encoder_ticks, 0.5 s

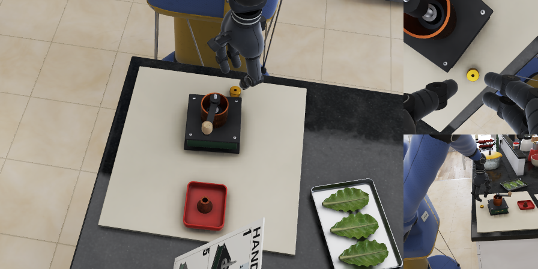R joints 144 9 -113 120 -51 40 -15, 518 112 101, 0 -1 -100, -78 -62 1, 35, tips 0 -30 176, 15 28 178, -15 28 178. Torso joints 483. Camera 1299 131 1122, -51 -6 -86, -15 99 2
3692,2149,766,3415,1469,2502,1883,35,0,-30,176,15,28,178,-15,28,178,483

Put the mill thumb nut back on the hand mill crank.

3694,2126,721,3439,1537,2462,1454,35,0,-30,176,15,28,178,-15,28,178,483
